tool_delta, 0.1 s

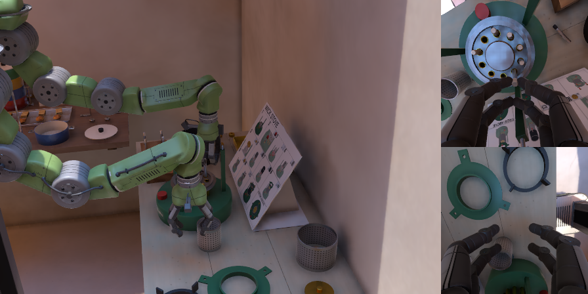R -101 876 1130, 0 100 0, -100 0 -4, 46, tips 18 -31 147, 18 31 147, -18 31 146, -18 -31 146. L -55 852 1461, 0 100 0, 27 0 96, 5, tips 18 11 146, 18 -10 146, -18 -7 144, -18 4 144. Base. Camera 1034, -1 48 88, 100 2 0

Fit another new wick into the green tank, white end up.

R500500500500500500499t500500500i500500501m500500500r500500500 L500499525500500500495t500492497i500513494m500509496r500492496 B500500500
